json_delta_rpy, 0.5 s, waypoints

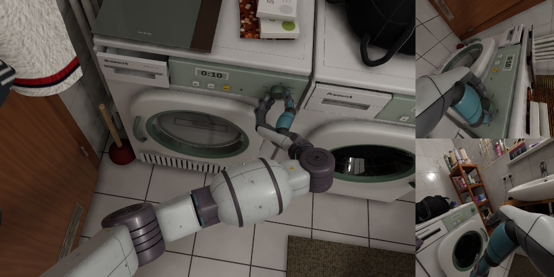R 674 -45 773, 51 68 -53, 86 -45 24, 119, tips 21 -14 152, 30 130 154, 6 130 155. L 828 467 765, 70 71 0, 52 -52 68, 37, tips 25 -27 153, 30 -84 154, 5 -84 154. Camera 341 161 1626, 27 33 -90, 81 -58 3

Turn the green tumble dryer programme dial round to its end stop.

{"right": {"position": {"x": 0.1, "y": 0.0, "z": 0.0}, "thumb": {"thumb_x": -0.1, "thumb_y": 0.0, "thumb_z": 0.0}, "index": {"index_x": 0.0, "index_y": -0.1, "index_z": 0.0}, "middle": {"middle_x": 0.0, "middle_y": -0.1, "middle_z": 0.0}}, "left": {"position": {"x": -54.5, "y": -56.0, "z": -1.0}, "rotation": {"roll": -9.3, "pitch": -9.1, "yaw": 1.0}, "grip": 0.57, "thumb": {"thumb_x": -2.8, "thumb_y": 14.8, "thumb_z": 0.0}, "index": {"index_x": -0.7, "index_y": -18.1, "index_z": 0.1}, "middle": {"middle_x": 0.0, "middle_y": -19.1, "middle_z": 0.0}}}
